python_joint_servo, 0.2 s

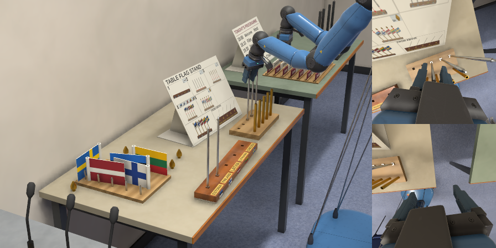R joints 20 21 95 0 -115 -20, 518 -373 1033, 0 0 -100, 0 -100 0, 94. L joints -26 28 73 3 -82 -8, 614 -55 998, 28 -19 -94, -56 -83 0, 34. Torso joints 817. Base. Camera -108 2367 1865, 36 -84 -40, -92 -39 -1
right.servo_j([0.345, 0.360, 1.653, 0.000, -2.010, -0.345])
right.gripper.move(0.094)
left.servo_j([-0.451, 0.497, 1.281, 0.048, -1.437, -0.136])
left.gripper.move(0.034)
torso.move(0.817)
base.move(0.000, 0.000, 0.000)

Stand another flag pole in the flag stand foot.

left.gripper.move(0.000)
